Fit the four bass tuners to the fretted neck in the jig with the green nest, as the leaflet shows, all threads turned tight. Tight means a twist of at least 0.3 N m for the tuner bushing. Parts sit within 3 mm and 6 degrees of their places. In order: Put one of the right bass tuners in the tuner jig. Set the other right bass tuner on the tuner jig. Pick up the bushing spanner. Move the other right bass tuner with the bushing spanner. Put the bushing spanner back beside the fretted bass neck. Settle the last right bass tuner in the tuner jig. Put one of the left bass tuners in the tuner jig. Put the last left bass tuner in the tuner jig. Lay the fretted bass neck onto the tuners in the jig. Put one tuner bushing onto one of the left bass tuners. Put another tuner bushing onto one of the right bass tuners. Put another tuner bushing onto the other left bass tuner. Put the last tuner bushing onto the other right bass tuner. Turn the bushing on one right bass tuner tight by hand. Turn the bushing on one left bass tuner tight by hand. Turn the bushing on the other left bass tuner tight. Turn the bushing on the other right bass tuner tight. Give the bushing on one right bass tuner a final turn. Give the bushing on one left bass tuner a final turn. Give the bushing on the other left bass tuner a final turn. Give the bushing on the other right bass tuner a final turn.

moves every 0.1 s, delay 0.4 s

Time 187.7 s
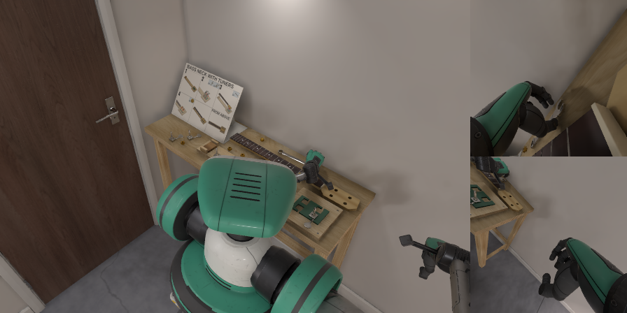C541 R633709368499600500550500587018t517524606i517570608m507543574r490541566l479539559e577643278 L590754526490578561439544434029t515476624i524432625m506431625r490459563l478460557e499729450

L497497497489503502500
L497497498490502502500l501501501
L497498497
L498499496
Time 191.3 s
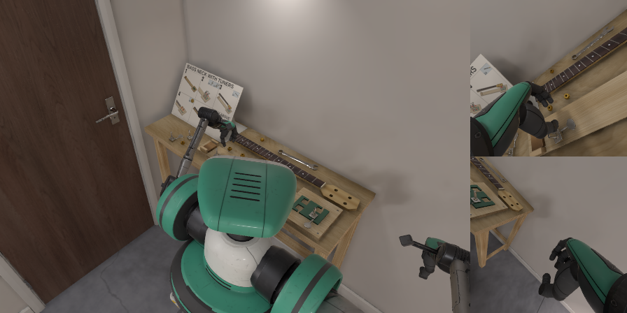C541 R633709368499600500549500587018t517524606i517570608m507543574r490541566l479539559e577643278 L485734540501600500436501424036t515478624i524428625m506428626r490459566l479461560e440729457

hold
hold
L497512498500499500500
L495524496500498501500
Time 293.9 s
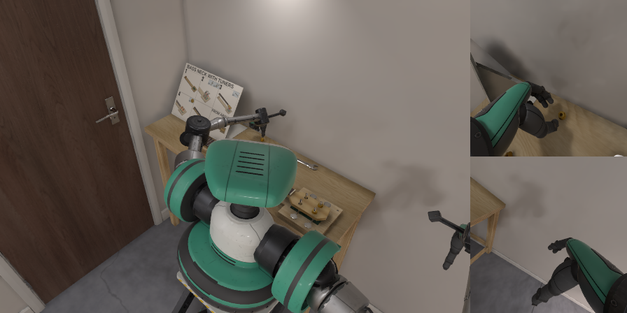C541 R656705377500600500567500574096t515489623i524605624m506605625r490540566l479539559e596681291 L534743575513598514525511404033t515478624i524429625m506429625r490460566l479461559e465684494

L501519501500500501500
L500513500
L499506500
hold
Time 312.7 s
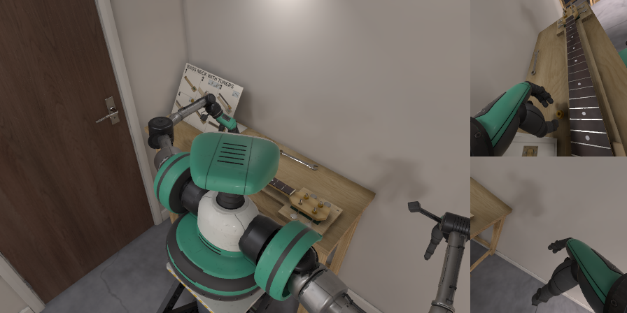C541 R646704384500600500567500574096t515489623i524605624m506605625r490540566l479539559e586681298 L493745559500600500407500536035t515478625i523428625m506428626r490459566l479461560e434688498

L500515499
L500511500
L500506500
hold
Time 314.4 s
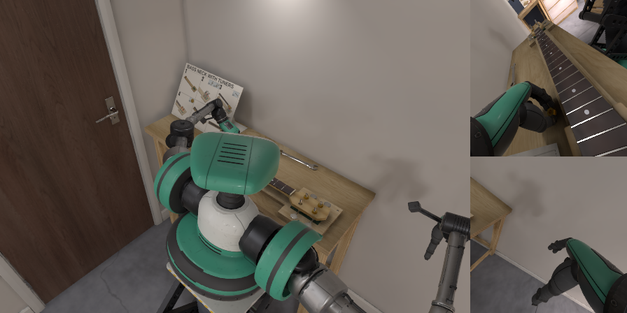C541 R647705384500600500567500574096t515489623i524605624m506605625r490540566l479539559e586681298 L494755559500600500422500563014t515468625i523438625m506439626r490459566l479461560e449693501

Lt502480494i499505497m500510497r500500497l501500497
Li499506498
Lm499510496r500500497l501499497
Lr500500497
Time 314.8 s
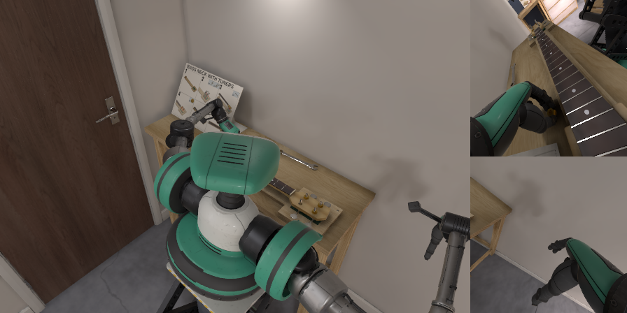C541 R647705384500600500567500574096t515489623i524605624m506605625r490540566l479539559e586681298 L494755559500600500422500562011t515466625i523441625m507439626r490459565l478461559e448693501

L500490500t500484495l500500498
L500473500r500500497l500500498e494486501
L503458497500498500500
L508452490500493500500i499506498r500499497l500499498
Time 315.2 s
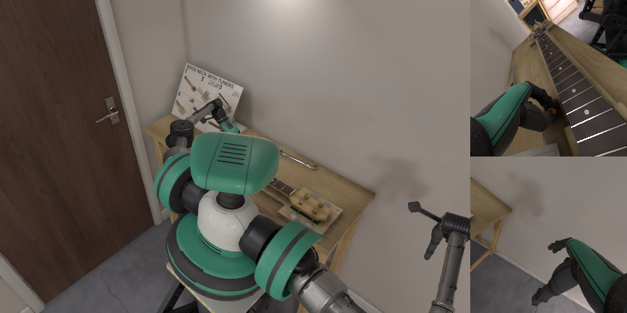C541 R647705384500600500567500574096t515489623i524605624m506605625r490540566l479539559e586681298 L494755559500600500422500563009t516465624i524441625m506439626r490459561l479460555e448693501

L514459480500486501500
L522471469500478501500
L527483461500473500500t499484494i498507498m500512495r500499498l500499498
L533491454500468500500t500482493
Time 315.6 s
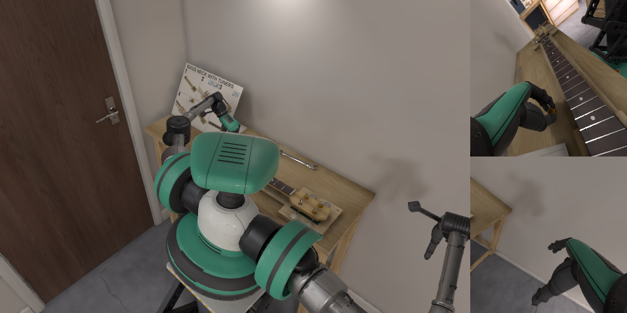C541 R647705384500600500567500574096t515489623i524605624m506605625r490540566l479539559e586681298 L495741557500600500420500559009t516464625i524441625m506439626r490459559l479460553e443687501

L536497450500464499500t500479492i498508497m500514494
L537500448500464499500t500478492i499509497r500499499
L536500450501465499500
L536500451501466500500i499508497m499513494
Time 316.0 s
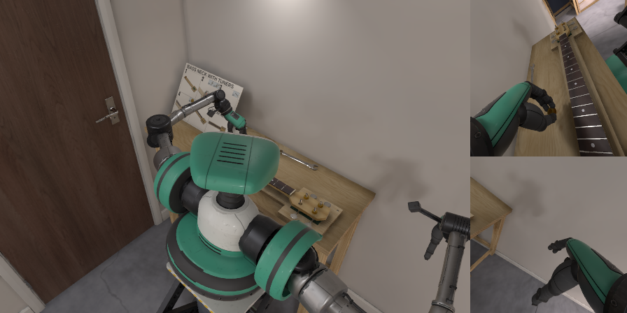C541 R646705384500600500567500574096t515489623i524605624m506605625r490540566l479539559e586681298 L507733540498600500402498522009t516464624i523441625m506439626r490458556l478458551e425684495

L536500451500465499500e508495505
L536499450500465499500
L536498451500464499500
L537500450501463500500
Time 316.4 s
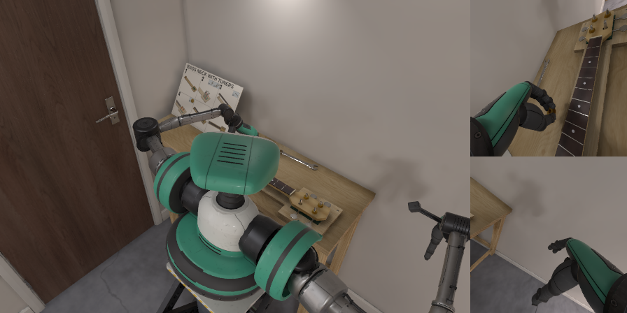C541 R647705384500600500567500574096t515489623i524605624m506605625r490540566l479539559e586681298 L520733523498600500402498479007t515463624i524443625m507439627r490457556l478458551e418684491

L538500449501462500500i498506498m498515493e570494524
L539499448501462500500e586492519
L539499448501462500500e597493509
L539499448501462500500e603494495
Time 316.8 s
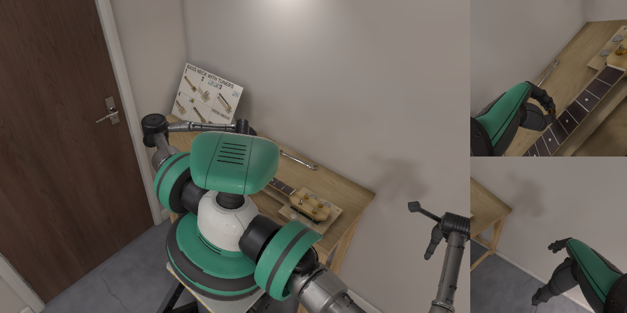C541 R646705384500600500567500574096t515489623i524605624m506605625r490540566l479539559e586681298 L535733503499600499423499436007t515464624i524443624m507439627r490457556l478458551e431682497

L538500447500462501500e601488481
L538500448500463501500e593478468
L536501451501465501500e583474457
L528500461501472500500e559476460
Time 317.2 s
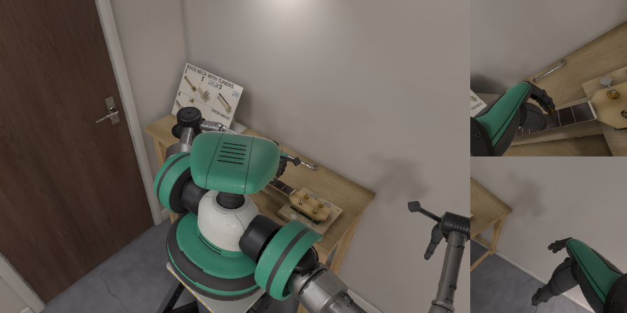C541 R647705385500600500567500574096t515489623i524605624m506605625r490540566l479539559e586681299 L550733482500600500465500406007t516463624i523443625m505439627r490457556l478458551e467680502

L515500477500483500500t500480492m500516492e532485474
L506499491e512490488
L501500498499498500500e504494495
Lt499486495i500503499m500513494e501493497
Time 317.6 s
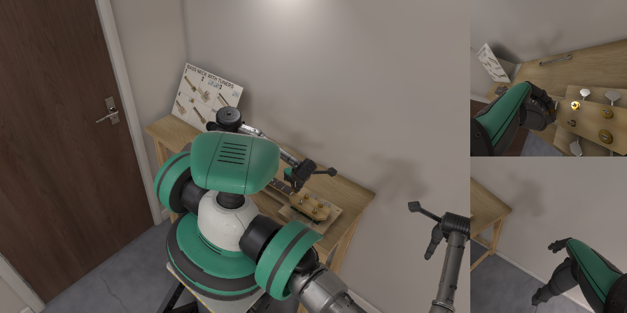C541 R647705384500600500567500574096t515489623i524605624m506605625r490540566l479539559e586681298 L564733463499600500512500401007t516463624i523443625m505439627r490457556l478458551e500671487

hold
hold
hold
hold
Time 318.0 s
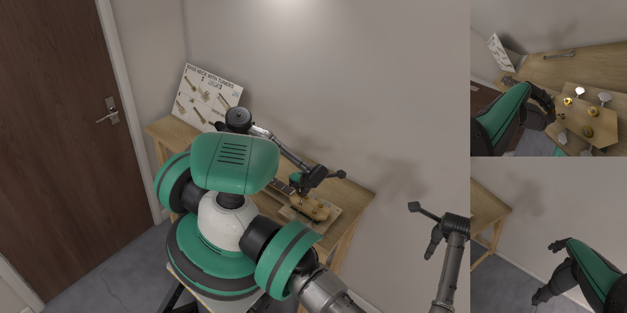C541 R646704385500600500567500574096t515489623i524605624m506605625r490540566l479539559e586681298 L566733461499600499519500402007t516464624i523443625m505439627r490457556l478458551e504667484

hold
L501504498501500499500
L503508496
L503509497
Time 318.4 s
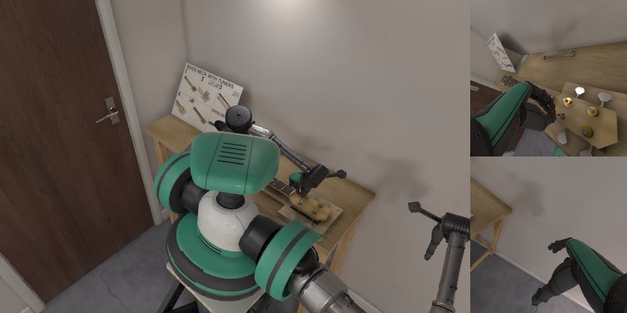C541 R647705384500600500567500574096t515489623i524605624m506605625r490540566l479539559e586681298 L566733461499600499518500402008t516464625i524443625m505439627r490457556l478458551e504667484

L501507499
L500506500
L499506500
hold
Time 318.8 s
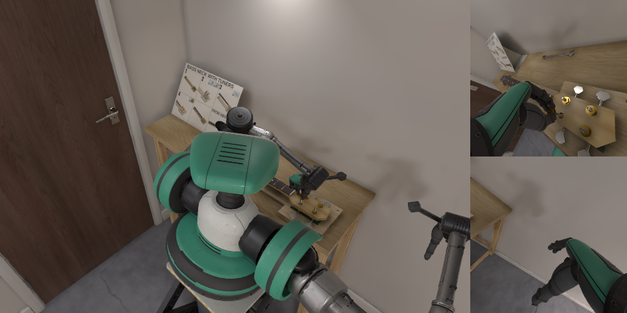C541 R647705384500600500567500574096t515489623i524605624m506605625r490540566l479539559e586681298 L567736460500600500518500402008t516464624i524443625m505439627r490457556l478458551e505668483

hold
hold
hold
L500505501
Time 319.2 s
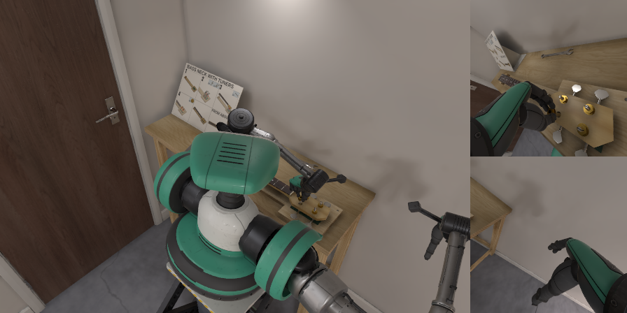C541 R647705384500600500567500574096t515489623i524605624m506605625r490540566l479539559e586681298 L567738459500600500518500402008t516464625i524443625m505439627r490457556l478458551e506669483

L500511500
L499514500m500513493
L499513500t498482494i499505498m500514493
L499511500t498480493i498506498m500515493
L499508500500504500500t498479492m500515492
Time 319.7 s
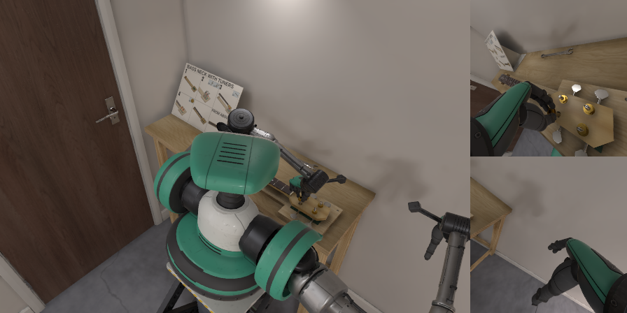C541 R647705384500600500567500574096t515489623i524605624m506605625r490540566l479539559e586681298 L567739460500600500518500402008t516464625i524443625m505439626r490457556l478458551e506670483

L499505500500523500500
L499503500499544500500m499514493e476487517
L499502500499557500500
L499502500499560500500e457486525
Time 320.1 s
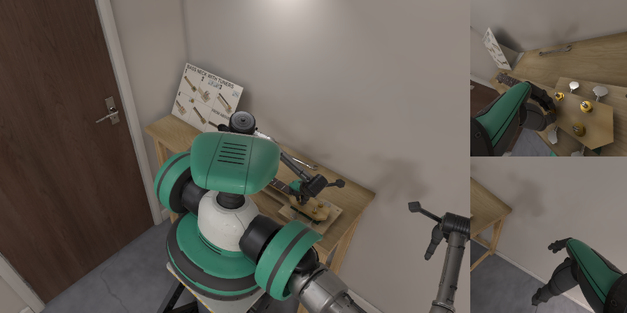C541 R647705384500600500567500574096t515489623i524605624m506605625r490540566l479539559e586681298 L567744460500600500517500401008t515465625i523443625m506440626r490457556l478458551e506673483

L499502500499561500500
L499502500499560500500e450495523
L499503501499559500500
Re500500500 L499503501499558500500e461496512
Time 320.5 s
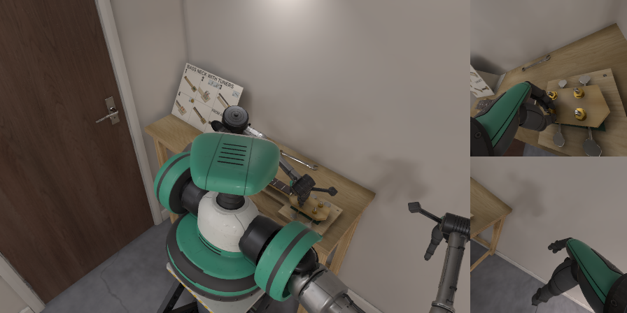C541 R646705384500600500567500574096t515489623i524605624m506605625r490540566l479539559e586682298 L567744459500600500460500408008t515465625i523443625m505440625r490457556l478458551e494667491

L499503501499550500500e474488504
L499503501499540499500
L500503501499534500500
L501503501499533500500
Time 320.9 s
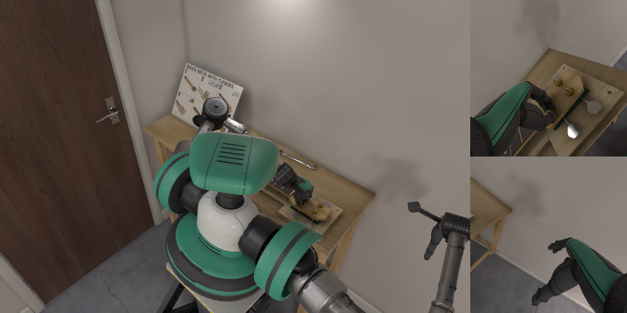C541 R646704384500600500567500574096t515489623i524605624m506605625r490540566l479539559e586681298 L567744459499600501406500467008t515465625i523444625m505440625r490457556l478458551e477665498

L501503501499533500500e495526508
L501503500499533500500e493544512
L501503500499534500500e499552509
L501503500499540500500e507552504
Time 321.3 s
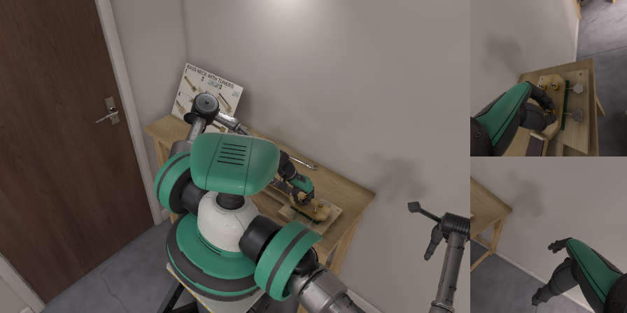C541 R646705384500600500567500574096t515489623i524605624m506605625r490540566l479539559e587682299 L566744459500600501402499522008t515465625i523444625m505440625r490457556l478458551e473663498

L501502500499548501500
L501502500498555501500t497477491m501513495
L502502500498559501500
L501502499498548500500e540510484
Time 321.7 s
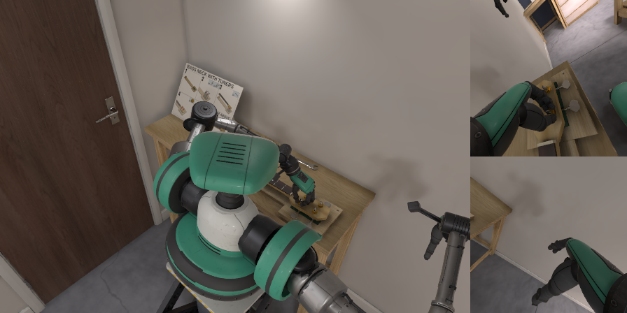C541 R646705384500600500567500574096t515489623i524605624m506605625r490540566l479539559e586681299 L566744460500600502422499563008t515465625i523444624m505441625r490457556l478458551e472680501

L501502498499527500500
hold
hold
hold
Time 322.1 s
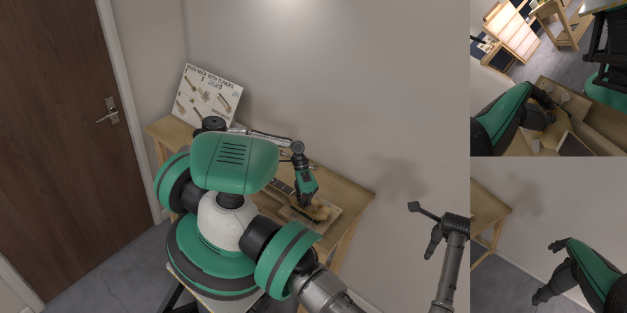C541 R646704384500600500567500574096t515489623i524605624m506605625r490540566l479539559e586681298 L566744460500600500485500599008t515465625i523444625m506440625r490457556l478458551e486689497

Rt500502501i500494501m500498500 Lt499483494i500503499m499510496
Rt500508501i500489501m500492500 Lt499494499i500501500m500503499
Rt500512501i500486501m500488500 Lt500501500i500499500m500499500
Rt500513501i500488500m500488500 Lt500501500i500498500
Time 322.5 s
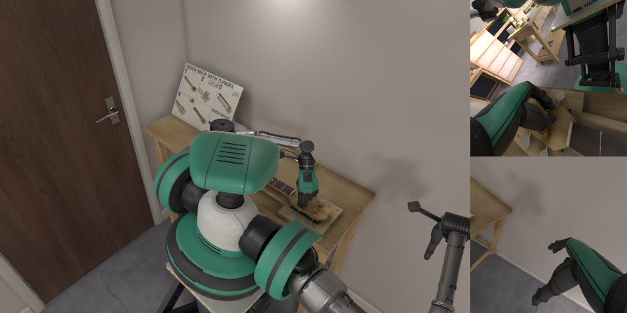C541 R646704384500600500567500574096t515489623i524605624m506605625r490540566l479539559e586681298 L566744460501600500499500600008t514465625i523444625m507440626r490457556l478458551e488689496

Ri500489500m500488500 Lt500501499i500498500m500497500
Rt500504499i500489500m500488500 Lt499501499i500497500m500497500
Rt500502498i500489500m500488500 Lt499505499i500494500m500494500r500501501l500501501
Rt500507499i500489500m500488500 Lt499511499i500487500m500490500r500503503
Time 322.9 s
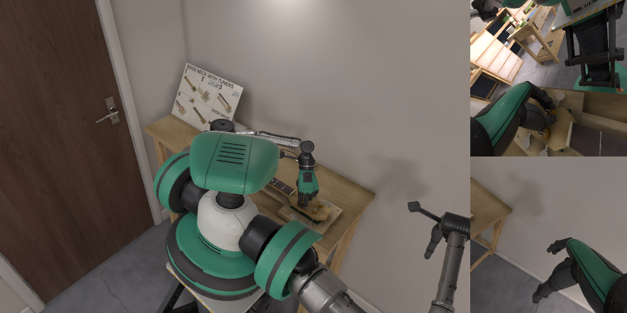C541 R646704384500600500567500574082t515496624i523592626m506596625r490540566l479539559e586681298 L566744460500600500499500600011t515468625i523443625m507439626r490457556l478458551e488689496

Rt500510500i500488500m500488500 Lt499512500i500490501m500492500r500502506l501502505
Rt500511500i500487500m500488500 Lt500511500m499493500l501501504
Rt500511500i500494500m500488500 Lr500500503
Rt500511500i500494500m500494500 Lr500500502l500501505
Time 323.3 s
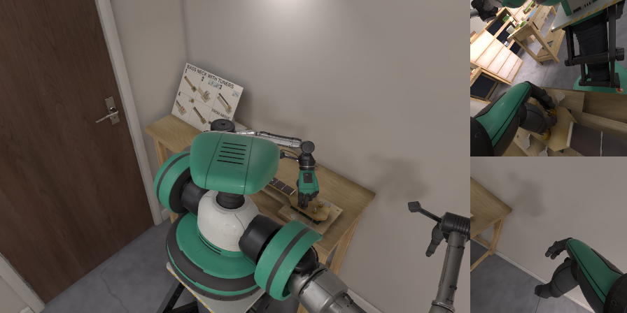C541 R647705384500600500567500574060t515505625i523578626m506582626r490540566l479539559e586681298 L567745460500600500499500600019t515471624i523438625m507435625r490458556l478459551e489689495

Rt500511500m500495500 Lt500501500m500498500r500500502
Rt500511500m500497500 Lt500499500m501500500r500500504
Rt500507498i500495498m500494498r500501499 Lt501493499i500503499m500503499
Rt500502500i500500499m500499500r500501500 Lt501484497i500507498m500507498r500499499l501499498
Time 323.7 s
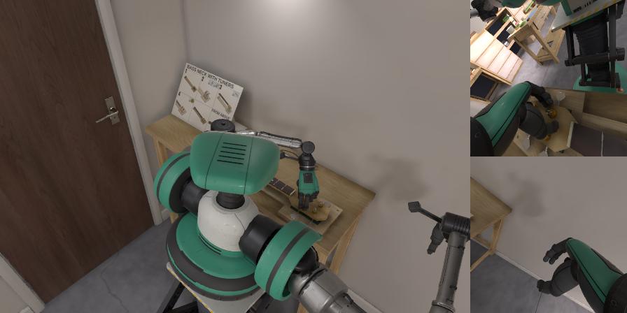C541 R647705384500600500567500574032t515519625i523566626m506566626r490540566l479539559e586681298 L567745459500600500499500600038t515482624i523430626m506428625r490460562l479461556e489689495

Rt500503499i500499499m500499499 Lt502477495i499510497m499510497r500500497
Rt501514497i499495499m500495498r500500498l500500499 Lm500508498l501499497
Rt500501500i500501501m500501500r500499500l500500501 Lt499509502i501493501m500496502r500500502l500500502
Rt500504499i500499500m500498500r500500499l500501500 Lt499513503i501490502r500500502l500500502
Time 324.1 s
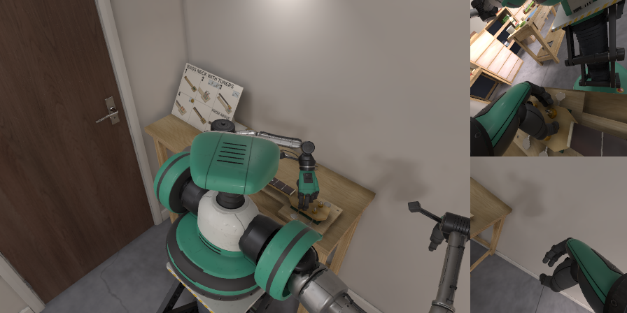C541 R647705384500600500567500574017t515529624i523561624m506561625r490540566l479539559e586681298 L567745459500600500499500600030t515476623i523433625m506430624r490460565l478461559e489689495

Rt499494502i501504501m500504502r500500501l500500501 Lt499515503i501490502
Lt499508502i500497501r500500502l500500501
L499498501
L498483503500498500500
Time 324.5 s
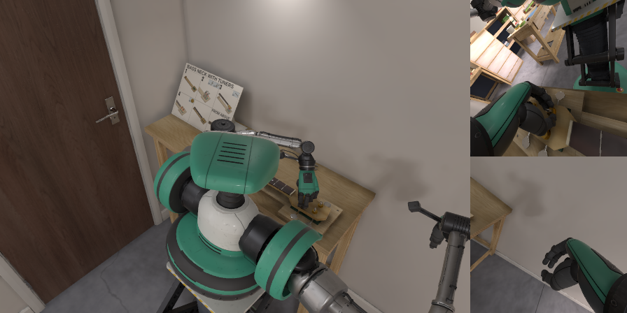C541 R647705385500600500567500574012t515534623i523561625m506561624r490540566l479539559e586681298 L567745460500600500499500600026t515473623i523432624m506432625r490460564l479461559e489689495

L494467506500495500500t500499500
L484459515500487500500t500497499
L471463525500479500500e450481517
L462471534500472500500e436483516
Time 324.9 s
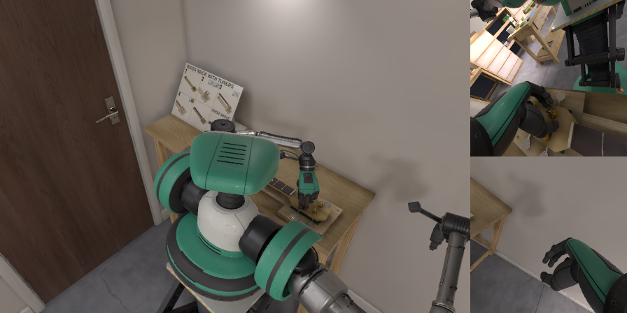C541 R647705384500600500567500574017t515531624i524563625m506563625r490540566l479539560e586681298 L566744459500600500499500600036t515481625i524429625m506429625r490460566l479461560e488688496

R496500504500499500500 L457479538500468500500t500499500e429488511
R480505519500493500500 L456483539500466500500e426494504
R462513536500486500500 L455487539500466501500e428498497
R451515547500482499500 L455486540499466500500e429496489
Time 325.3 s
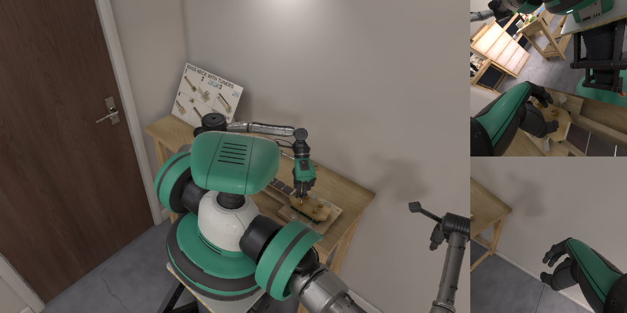C541 R647705384500600500567500574017t515531624i524563625m506563625r490540566l479539560e586681298 L559729467501600501478500598034t515478624i523429625m506429625r490460566l479461560e470681501

R449516549500481500500 L455487541499466500500
R449515549500481500500 L455488540500466500500
R450515548500481501500 L455489540500466501500
R450516548501481501500 L455487540500465501500
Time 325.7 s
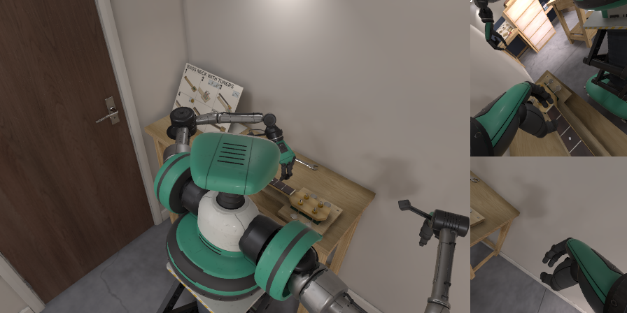C541 R634709396500600500555500584017t515531624i524563625m506563625r490540566l479539560e589681300 L538722484501600500431500573033t515477624i523429625m506429625r490460566l479461560e441679500

R450516548501481500500 L455487540500465501500
R450515548501481500500 L455487540500466501500
R450515548500481500500 L455487541500466501500
R450516549500481501500e524506553 L455487541501466501500
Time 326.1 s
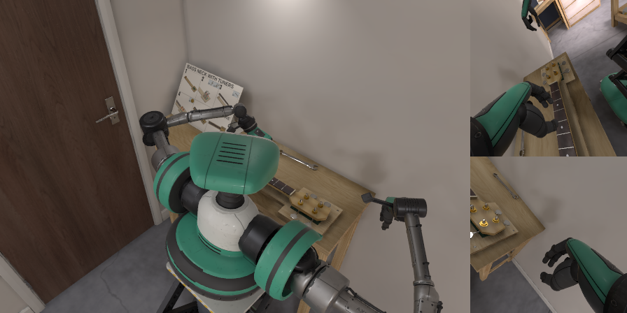C541 R614715416500600499531501595017t515531624i524563625m506563625r490540566l479539560e597682310 L520717501501600500405501532033t515477624i523429625m506429625r490460566l479461560e418681491

R450516549501481500500 L456488540501466501500e478508478
R450515548501482500500 L456487540500466501500e483508482
R451517547500482500500 L456488540500466501500e487508487
R455519545501483500500 L458486539501467501500
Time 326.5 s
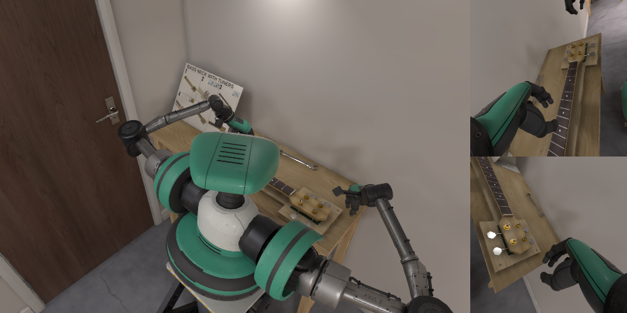C541 R596720432500600499508501600017t515531624i524563625m506563625r490540566l479539560e608685328 L504712515501600500400501490033t515477624i523429625m506429625r490460566l479461560e404683479

R460523539501485500500 L461489535501470501500
R473518525501490501500 L473493523500480501500
R487509512501495500500 L488496511500490501500
R498503503 L497498504
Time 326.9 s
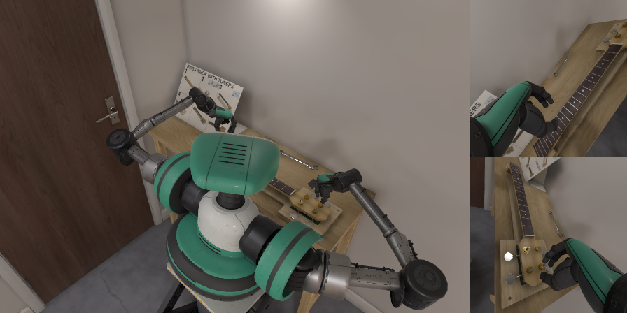C541 R573728454501600499479501598017t515531624i524563625m506563625r490540566l479539560e612689353 L484707532501600500419501441033t515477624i523429625m506429625r490460566l479461560e398686473

hold
R501500500
hold
hold
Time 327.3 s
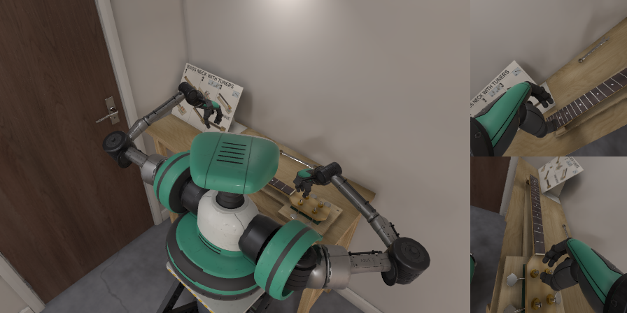C541 R566733461501600500470501595017t515531624i524563625m506563625r490540566l479539560e612692362 L476705539501600500432500426033t515477624i523429625m506429625r490460566l479461560e398686472

R501502497500480500500
R502504494500460500500
R503505495500447501500
R501505498500444501500e494508529
